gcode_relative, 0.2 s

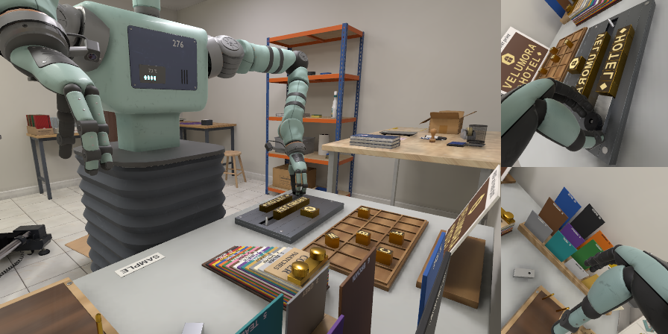R 381 -313 250, 0 0 -100, 100 0 0, 81, tips 13 -10 103, 18 89 104, 3 90 105. L 271 314 38, -1 0 -100, -82 57 1, 31, tips 13 -17 104, 20 -61 105, 6 -61 105. Base. Camera 713 -421 303, -64 74 -22, 76 65 0

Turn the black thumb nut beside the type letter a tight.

T2 G91 G1 X0.2 Y0.5 Z0.1 A0.2 B-0.1 C23.7 S30.8
